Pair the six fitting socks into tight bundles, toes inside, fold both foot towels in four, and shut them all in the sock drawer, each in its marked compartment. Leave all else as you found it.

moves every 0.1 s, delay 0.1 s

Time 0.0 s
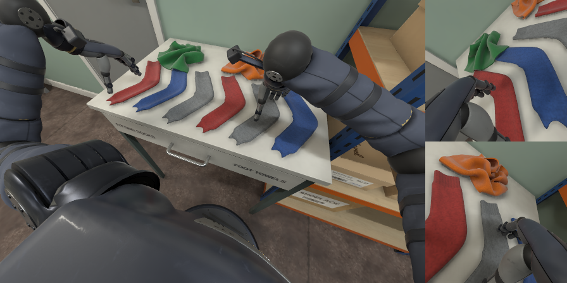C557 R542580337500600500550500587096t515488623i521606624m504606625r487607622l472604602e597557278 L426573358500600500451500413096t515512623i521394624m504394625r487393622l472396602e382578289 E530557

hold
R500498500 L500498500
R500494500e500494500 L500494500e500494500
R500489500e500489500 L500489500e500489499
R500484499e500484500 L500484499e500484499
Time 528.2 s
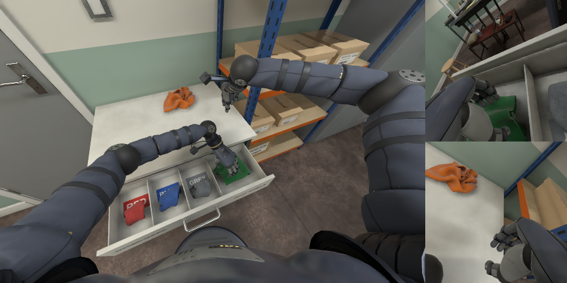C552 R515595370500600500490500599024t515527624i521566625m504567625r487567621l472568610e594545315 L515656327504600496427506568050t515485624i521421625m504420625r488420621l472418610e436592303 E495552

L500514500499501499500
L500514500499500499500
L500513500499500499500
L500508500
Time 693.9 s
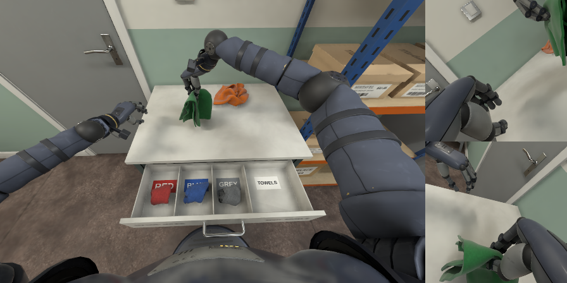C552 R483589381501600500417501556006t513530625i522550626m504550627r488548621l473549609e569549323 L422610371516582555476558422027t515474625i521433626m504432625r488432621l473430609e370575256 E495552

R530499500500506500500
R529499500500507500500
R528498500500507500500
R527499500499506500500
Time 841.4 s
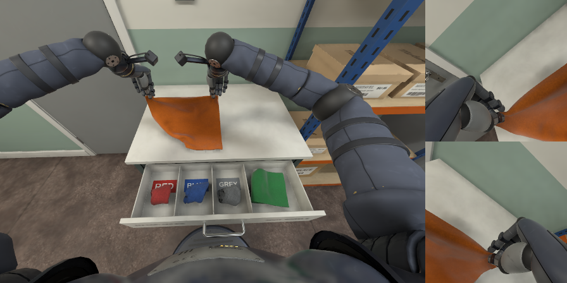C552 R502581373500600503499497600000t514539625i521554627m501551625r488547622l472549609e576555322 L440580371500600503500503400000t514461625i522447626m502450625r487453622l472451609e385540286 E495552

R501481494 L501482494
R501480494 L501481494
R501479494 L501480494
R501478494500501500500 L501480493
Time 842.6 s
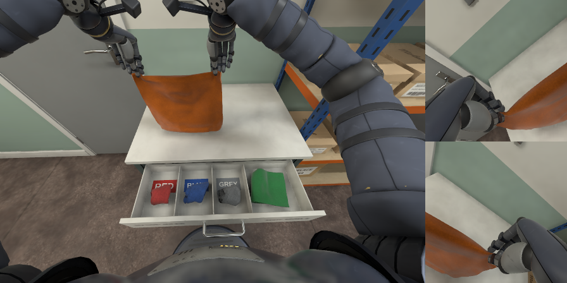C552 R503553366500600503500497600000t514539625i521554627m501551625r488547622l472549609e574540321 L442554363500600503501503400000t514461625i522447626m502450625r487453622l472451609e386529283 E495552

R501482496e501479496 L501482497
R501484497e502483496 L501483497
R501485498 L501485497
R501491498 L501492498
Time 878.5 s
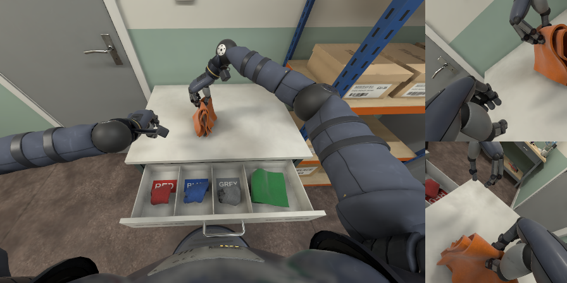C552 R488596373502600500400502491005t516530625i521549625m508550626r487547622l472549609e566556323 L447600340498595531506531405027t515474624i521433625m504432625r488432622l472431609e374556272 E495552

R502490498
R502490498
R502491498500501499500
R501495499
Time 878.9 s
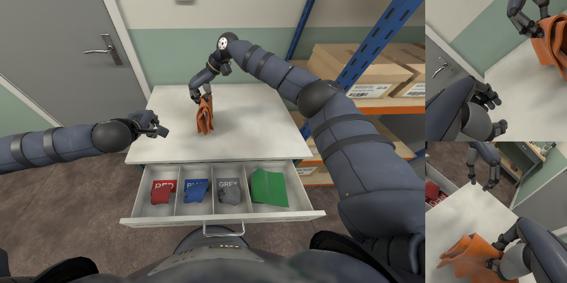C552 R489592373503600500400503492005t516530625i521549625m508550626r487547622l472549609e567553323 L447600340498595531506531405027t515474624i521433625m504432625r488432622l472431609e374556272 E495552

hold
R500500500
hold
hold
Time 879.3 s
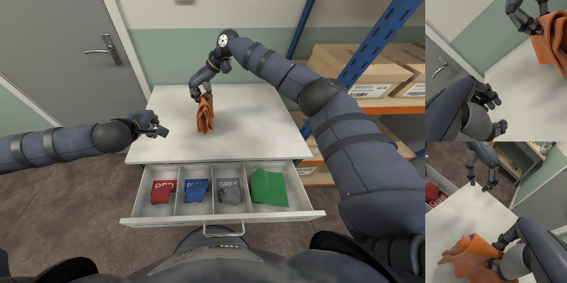C552 R489591372504600500400504493005t516530625i521549625m508550626r487547622l472549609e567553323 L447600340498595531506531405027t515474624i521433625m504432625r488432622l472431609e374556272 E495552

hold
hold
hold
hold
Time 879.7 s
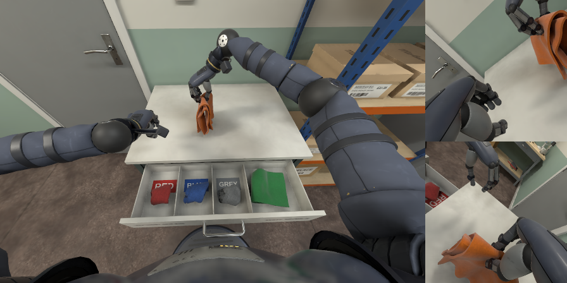C552 R489591372504600500400504493005t516530625i521549625m508550626r487547622l472549609e567553323 L447600341498595531506531405027t515474624i521433625m504432625r488432622l472431609e374556272 E495552

R506498497500500499500
R512497494
R515497493500500498500
R516498493500500498500
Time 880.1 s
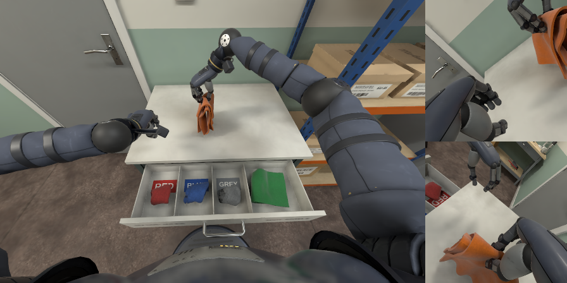C552 R493590371505600500400505493005t516530625i521549625m508550626r487547622l472549609e572553323 L447600341498595531506531405027t515474624i521433625m504432625r488432622l472431609e374556272 E495552

R515497494500500498500e516496497
R516497493500501498500e517495496
R516497492500501497500e517495495
R517497492
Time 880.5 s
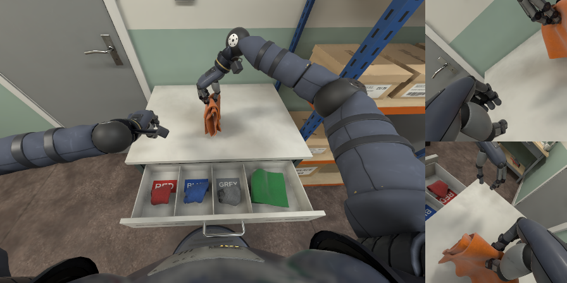C552 R500590368508600500401508494005t516530625i521549625m508550626r487547622l472549609e579552321 L447600341498595531506531405027t515474624i521433625m504432625r488432622l472431609e374557272 E495552

R517497493500500498500
R517498492500500497500
R517498491500500497500
R518498491500500497500
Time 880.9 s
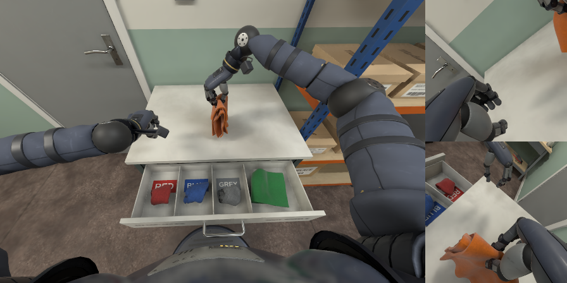C552 R507588364512599501401512494005t516530625i521549625m508550626r487547622l472549609e586551319 L447600340498595531506531405027t515474624i521433625m504432625r488432622l472431609e374557272 E495552

R519498491500501497500
R519498490499501497500
R518498490499500497500
R518498490500500497500
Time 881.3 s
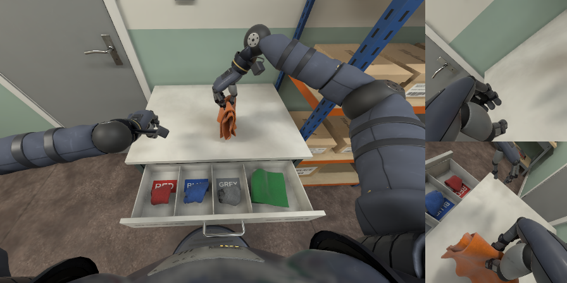C552 R516588360516599500401516495005t516530625i521549625m508550626r487547622l472549609e593550316 L447600341498595531506531405027t515474624i521433625m504432625r488432622l472431609e374557272 E495552

R519498489500501497500
R520499489500501497500e519495489
R519500489500500497500
R519500488500500496500
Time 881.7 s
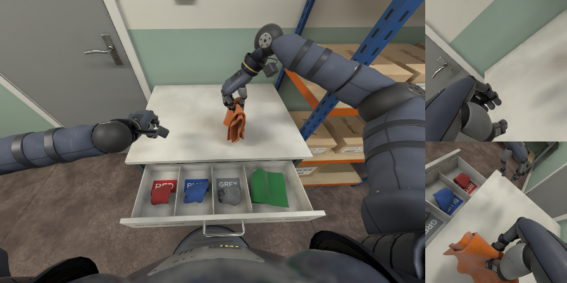C552 R525587356520598501402520496005t516530625i521549625m508550626r487547622l472549609e600549312 L447600341498595531506531405027t515474624i521433625m504432625r488432622l472431609e374557272 E495552

R519500488500500496500
R519500488500500496500
R520500486500500495500
R520500486500500495500
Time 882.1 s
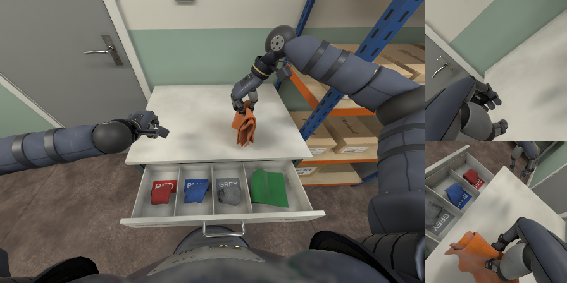C552 R533588351526597501403526496005t516529625i521549625m508550626r487547622l472549609e607549307 L447600340498595531506531405027t515474624i521433625m504432625r488432622l472431609e374557272 E495552

R519501486500500495500
R519501485499500495500
R519501485499500495500
R519501485500500495500
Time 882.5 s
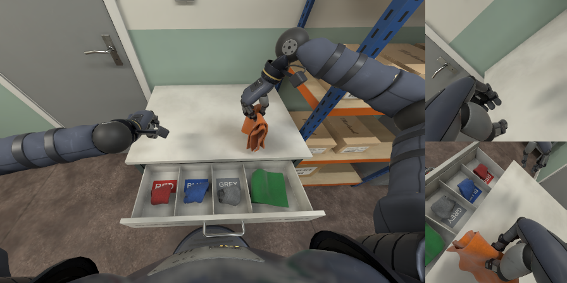C552 R542588344532595501405532496005t515529625i521549625m508550626r487547622l472549609e613549302 L447600340498595531506531405027t515474624i521433625m504432625r488432622l472431609e374557272 E495552

R519501485500500495500
R520501484500500495500
R520502485500500495500
R519502485500500496500
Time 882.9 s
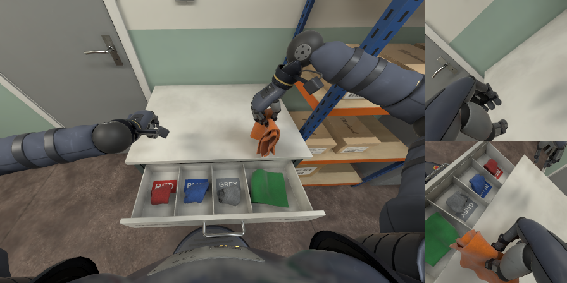C552 R551589337539592502408539496005t515529625i521549625m508549626r487547622l472549609e619548297 L447600341498595531506531405027t515474624i521433625m504432625r488432622l472431609e374557272 E495552

R519502485500500495500e511497486
R520502485500500495500e511496485
R520501486500500495500
R520501486500500495500
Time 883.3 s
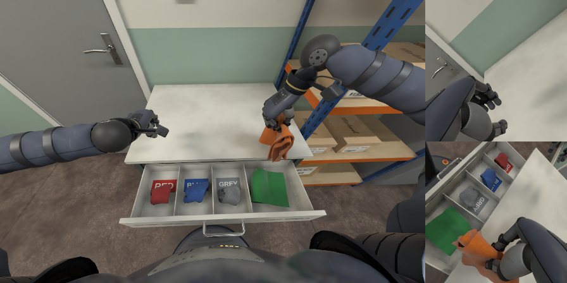C552 R560588331545589502411545497005t515529625i521549625m508549626r487547622l472549609e624546290 L447599340498595531506531405027t515474624i521433625m504432625r488432622l472431609e374556272 E495552

R520503486499500495500
R520503487499500495500
R520503487500500494500
R520503487500500494500
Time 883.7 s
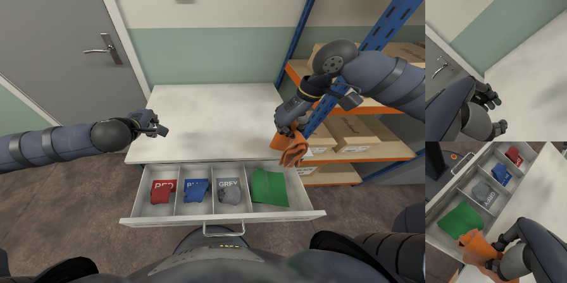C552 R569589325551586502414551496005t515529625i521548625m508549626r487547622l472549609e629547283 L447599340498595531506531405027t515474624i521433625m504432625r488432622l472431609e374556272 E495552

R520503487500500494500
R520504487500500494500
R521505488500500494500
R521505488500500494500
